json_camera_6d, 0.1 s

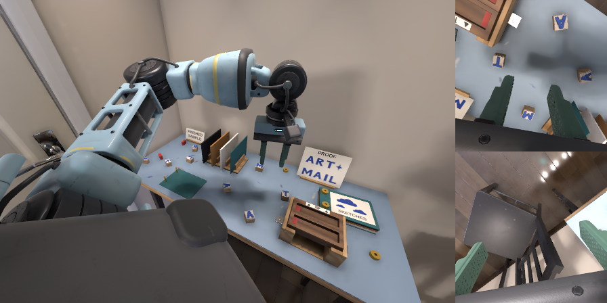R 323 167 -14, 0 82 57, -54 -48 69, 110. L 123 25 449, 1 82 57, -97 -13 19, 41. Base. Head 57 35. Camera 454, 0 -82 -57
{"right": {"position": [0.323, 0.167, -0.014], "rotation": [-0.843, 0.308, -0.441, -0.538, -0.484, 0.690], "gripper": 0.110}, "left": {"position": [0.123, 0.025, 0.449], "rotation": [-0.231, 0.559, -0.796, -0.973, -0.126, 0.194], "gripper": 0.041}, "base": [0.000, 0.000, 0.000], "head": [1.002, 0.608]}

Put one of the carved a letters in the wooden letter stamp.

{"right": {"position": [0.323, 0.168, -0.014], "rotation": [-0.843, 0.307, -0.442, -0.538, -0.483, 0.691], "gripper": 0.110}, "left": {"position": [0.087, 0.043, 0.481], "rotation": [-0.093, 0.572, -0.815, -0.996, -0.047, 0.081], "gripper": 0.041}, "base": [0.000, 0.000, 0.000], "head": [1.000, 0.608]}
